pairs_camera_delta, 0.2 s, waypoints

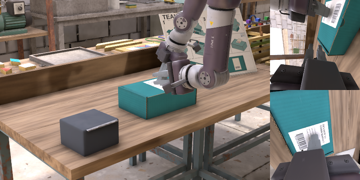R 92 -38 1395, -30 80 51, -57 -58 58, 0. L 73 -37 1256, -60 1 80, 16 98 11, 13. Base. Camera 493, 0 -95 -31

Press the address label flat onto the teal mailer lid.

R: position x=+13 y=-2 z=-19 rotation rx=+0.0 ry=+0.0 rz=+0.1 grip=+1 | L: position x=-15 y=-2 z=-15 rotation rx=+0.2 ry=-0.3 rz=+0.1 | base forward=+0 left=+0 turn_left=+0.0
